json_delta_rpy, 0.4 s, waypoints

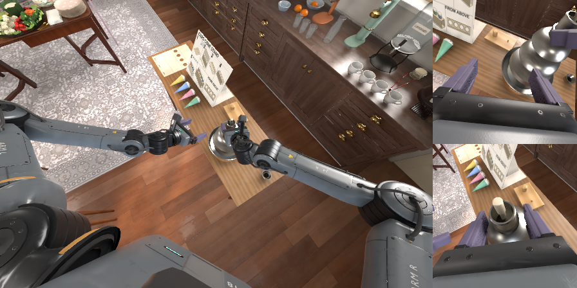R 533 101 1097, 66 48 -58, 58 -81 0, 65. L 462 244 1075, 77 -27 -58, -32 -95 0, 94. Head 25 69. Camera 211 24 1696, 33 15 -93, 42 -91 0

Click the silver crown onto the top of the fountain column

{"right": {"position": {"x": -26.7, "y": -23.4, "z": 16.0}, "rotation": {"roll": -0.1, "pitch": 0.2, "yaw": -0.2}}, "left": {"position": {"x": 0.0, "y": -0.1, "z": 0.0}}}
